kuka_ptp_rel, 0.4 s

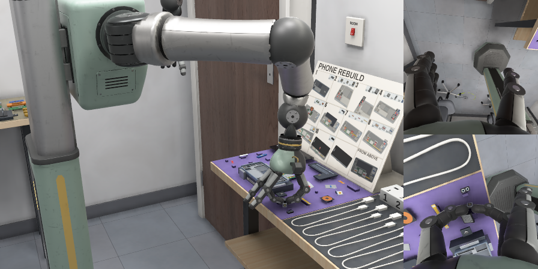R joints 94 50 -124 108 -71 -2 -20, 411 -331 11, -17 -12 -98, -96 25 14, 5, tips 0 -13 129, 23 91 138, 0 9 130, -23 93 137. L joints 147 68 -135 132 -85 20 -122, 380 349 254, 0 0 -100, 0 -100 0, 126, tips 0 76 145, 23 -74 147, 0 -74 147, -23 -74 147. Torso joints 707. Base. Camera -225 -1324 632, 36 87 -34, 92 -40 -4

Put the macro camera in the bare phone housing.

R: PTP_REL {A1 1.15, A2 -17.99, A3 -8.38, A4 -5.64, A5 -5.90, A6 3.52, A7 12.86}
R: GRIP(0.0)
R: SET_ring({ring_x 0.0, ring_y -1.8, ring_z 0.8})
L: PTP_REL {A1 1.06, A2 -0.35, A3 -1.21, A4 0.04, A5 0.55, A6 0.23, A7 0.03}
